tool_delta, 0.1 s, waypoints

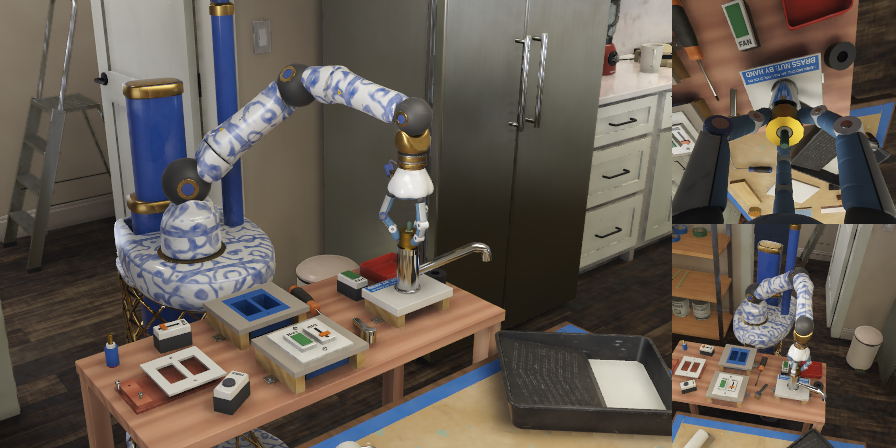R 147 614 1506, -1 100 1, 100 1 -8, 33, tips 0 -24 146, 21 13 146, -22 12 146. Base. Camera 787, 0 36 93, 100 1 0

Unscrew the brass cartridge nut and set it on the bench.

R502500498500500421486t500532480i464478471m538478470 B500500500
